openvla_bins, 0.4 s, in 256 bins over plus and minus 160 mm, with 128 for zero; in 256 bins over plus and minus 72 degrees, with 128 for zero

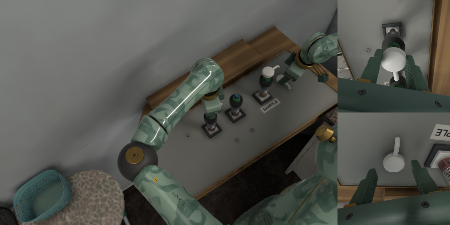R 448 -141 1009, -6 27 96, -62 75 -25, 58. L 138 -9 886, 18 44 88, -19 -86 47, 37. Base. Camera 978, -19 -45 -87

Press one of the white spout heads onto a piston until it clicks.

128 128 128 128 128 128 134 126 123 118 128 128 128 121 128 128 128
